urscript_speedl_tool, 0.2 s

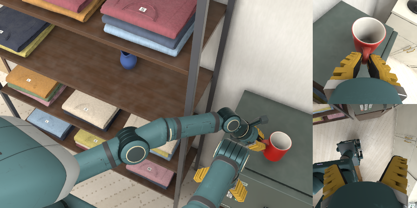R 179 955 386, 0 100 0, 89 0 -45, 87. L 380 1138 635, 71 70 -5, -6 0 -100, 10. Camera 1208, 0 82 58, 100 0 0

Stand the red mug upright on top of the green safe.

speedl(in_tool([0.000, 0.000, 0.000, 0.00, 0.00, 0.00]), a=5) # right
rq_move(1) # right
speedl(in_tool([0.000, 0.000, 0.000, 0.00, 0.00, 0.00]), a=5) # left
rq_move(240) # left
